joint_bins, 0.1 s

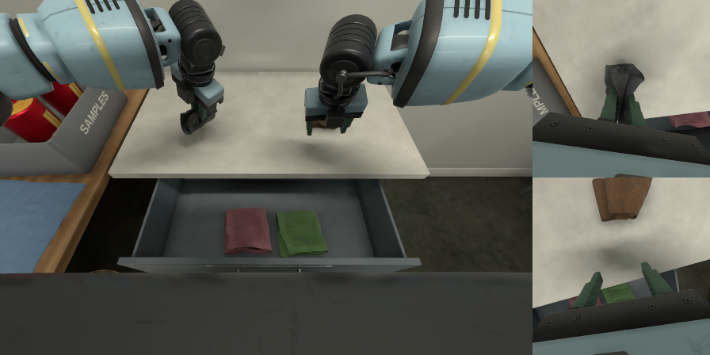R joints 131 30 -104 100 -98 82 -107, 561 -148 894, 25 -13 -96, -4 -99 13, 69. L joints 127 23 -102 81 79 -89 20, 627 175 893, 21 27 -94, -57 -75 -35, 16. Torso joints 361. Base. Head 0 58. Camera 199 0 1248, 53 0 -85, 0 -100 0

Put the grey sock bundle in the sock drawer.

128 128 128 128 128 128 128 160 128 135 129 140 129 125 140 19 128 128 128 128 128 128
